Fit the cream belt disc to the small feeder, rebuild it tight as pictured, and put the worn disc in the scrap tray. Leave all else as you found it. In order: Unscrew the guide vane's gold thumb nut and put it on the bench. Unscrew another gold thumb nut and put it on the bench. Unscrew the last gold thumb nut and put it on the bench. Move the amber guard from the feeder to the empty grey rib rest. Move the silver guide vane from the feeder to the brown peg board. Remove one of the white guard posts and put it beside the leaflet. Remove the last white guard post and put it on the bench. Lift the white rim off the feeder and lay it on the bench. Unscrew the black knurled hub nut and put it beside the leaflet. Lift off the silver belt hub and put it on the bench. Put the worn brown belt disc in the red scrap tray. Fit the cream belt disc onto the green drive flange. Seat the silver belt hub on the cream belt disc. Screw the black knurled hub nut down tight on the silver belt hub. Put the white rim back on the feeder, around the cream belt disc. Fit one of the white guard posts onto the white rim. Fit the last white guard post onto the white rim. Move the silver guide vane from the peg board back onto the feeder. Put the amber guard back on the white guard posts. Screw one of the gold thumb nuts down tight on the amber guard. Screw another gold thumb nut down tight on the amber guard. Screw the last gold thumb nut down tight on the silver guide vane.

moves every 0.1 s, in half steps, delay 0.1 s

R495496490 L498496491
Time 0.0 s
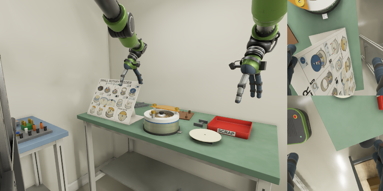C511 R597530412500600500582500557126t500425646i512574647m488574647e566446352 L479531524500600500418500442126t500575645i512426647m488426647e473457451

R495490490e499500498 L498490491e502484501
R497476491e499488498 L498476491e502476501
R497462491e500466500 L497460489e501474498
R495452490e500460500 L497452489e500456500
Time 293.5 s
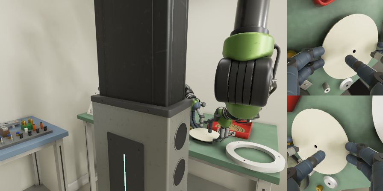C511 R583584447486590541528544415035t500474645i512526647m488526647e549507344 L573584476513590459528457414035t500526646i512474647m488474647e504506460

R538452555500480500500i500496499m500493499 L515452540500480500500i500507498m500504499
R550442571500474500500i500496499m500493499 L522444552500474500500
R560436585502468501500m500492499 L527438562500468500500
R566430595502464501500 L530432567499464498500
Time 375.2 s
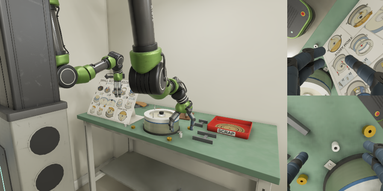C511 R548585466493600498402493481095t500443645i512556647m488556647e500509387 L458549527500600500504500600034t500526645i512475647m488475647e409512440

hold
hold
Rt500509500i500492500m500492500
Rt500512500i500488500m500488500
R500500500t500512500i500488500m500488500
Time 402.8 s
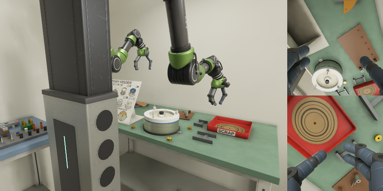C511 R607557496500600500404500472029t500476645i512522646m488523647e536507421 L500510578500600500593500537088t500553646i512448647m488448647e450500505

hold
R497496497
hold
hold
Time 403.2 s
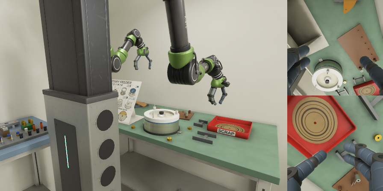C511 R606556495500600500404500472029t500476645i512522646m488523647e536507422 L499509577501600500593499537088t500553646i512448647m488448647e450500505

hold
hold
hold
hold
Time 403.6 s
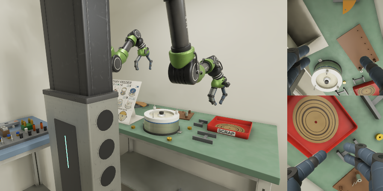C511 R607557496500600500404500472029t500476645i512522646m488523647e537507422 L500510578500600500593500537088t500553646i512448647m488448647e450500506

R482504518
R467514540499498502500
R446526569499496504500
R430534586498494506500
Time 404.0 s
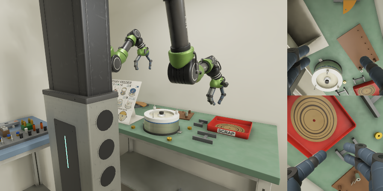C511 R604557499500600500404500472029t500476645i512522646m488523647e537506424 L499509577500600500593500537088t500553646i512448647m488448647e450500506

R421536597498494506500
R415536602499494504500
R415536604499494504500
R415538604501494504500
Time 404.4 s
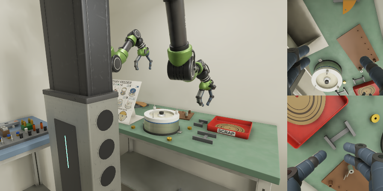C511 R592564514497600498405497468029t500476645i512522646m488523647e536503433 L500510578500600500593500537088t500553646i512448647m488448647e450500506

R418538601500494506500
R424540592500494506500
R443544566
R465548540
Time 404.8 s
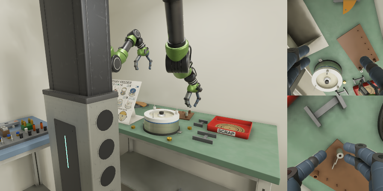C511 R578571531494600498406494465029t500476645i512522646m488523647e536496447 L499509578500600500593500537088t500553646i512448647m488448647e450500506

R483534516
R494516505
hold
hold
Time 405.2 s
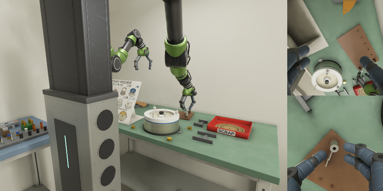C511 R574577537493600497407493464029t500476645i512522646m488523647e536491454 L499510578500600500593500537088t500553646i512448647m488448647e450500506

hold
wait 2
L501498498
R499498496
R500498494
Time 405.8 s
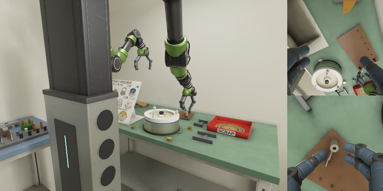C511 R574577537493600498407493464029t500476645i512522646m488523647e536491454 L499510578500600500593500537088t500553646i512448647m488448647e450500506

hold
hold
hold
R501512498500498500500
R502526501
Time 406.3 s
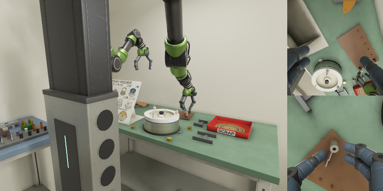C511 R574577537493600498407493464029t500476645i512522646m488523647e536491454 L499509578500600500593500537088t500553646i512448647m488448647e450500506

R504538501498498499500
R502538499
R501526498
hold
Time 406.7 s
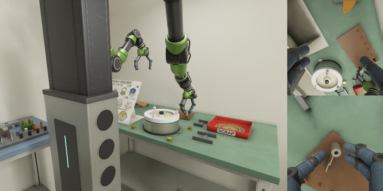C511 R574583537494600497407493463029t500476645i512522646m488523647e537486459 L499509578500600500593500537088t500553646i512448647m488448647e450500506

hold
hold
hold
hold
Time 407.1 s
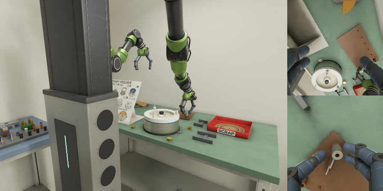C511 R574585537494600497407493463029t500476645i512522646m488523647e538484461 L499509578500600500593500537088t500553646i512448647m488448647e450500506

hold
hold
R498496493
hold
hold
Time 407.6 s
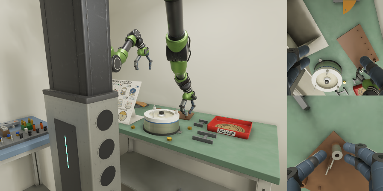C511 R574585537494600497407493463029t500476645i512522646m488523647e538484461 L499510578500600500593500537088t500553646i512448647m488448647e450500506

hold
hold
Rt500504500i500496500m500496500
Rm500495500
Rt500505500i500496500m500495500
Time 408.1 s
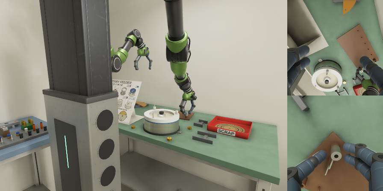C511 R574585537494600497407493463027t500477645i512522646m488522647e538485460 L499509578500600500593500537088t500553646i512448647m488448647e450500506

Rt500505500i500496500m500495500
Rt500505500i500496500m500495500
Rt500505500i500496500m500495500
Rt500505500i500496500m500495500
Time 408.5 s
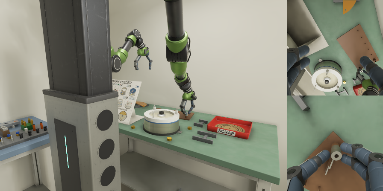C511 R574585537494600497407493463016t500484645i512517646m488516647e538485460 L499509578500600500593500537088t500553646i512448647m488448647e450500506

Rt500505500i500496500m500495500
Rt500499500i500496500m500499500
Ri500495500
Rt500504498i500499499m500496498
